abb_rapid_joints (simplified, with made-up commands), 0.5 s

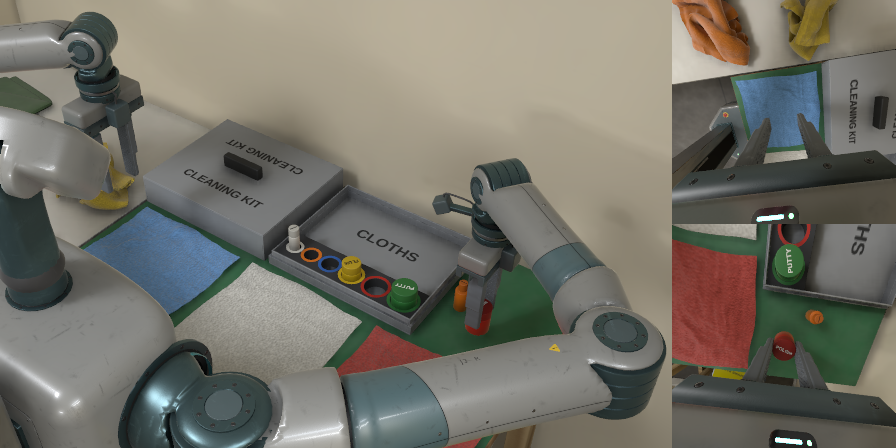R joints 91 45 -91 98 90 -89 -37, 628 -268 72, 0 0 -100, 100 0 0, 39. L joints 106 69 -89 129 105 -99 -29, 441 352 189, 0 0 -100, 100 0 0, 49. Torso joints 620. Base. Camera -268 -618 1048, 62 44 -65, 58 -81 0
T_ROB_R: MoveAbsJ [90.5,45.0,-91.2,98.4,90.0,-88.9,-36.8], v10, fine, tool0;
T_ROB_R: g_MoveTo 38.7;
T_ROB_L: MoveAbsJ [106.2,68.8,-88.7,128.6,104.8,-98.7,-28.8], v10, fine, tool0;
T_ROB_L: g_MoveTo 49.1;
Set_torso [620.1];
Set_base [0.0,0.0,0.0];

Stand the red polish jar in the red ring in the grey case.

T_ROB_R: MoveAbsJ [94.0,35.9,-90.8,98.6,93.3,-91.0,-27.4], v200, fine, tool0;
T_ROB_R: g_MoveTo 32.8;
T_ROB_L: MoveAbsJ [106.3,68.8,-88.6,128.5,105.0,-98.8,-28.9], v10, fine, tool0;
Set_torso [618.7];
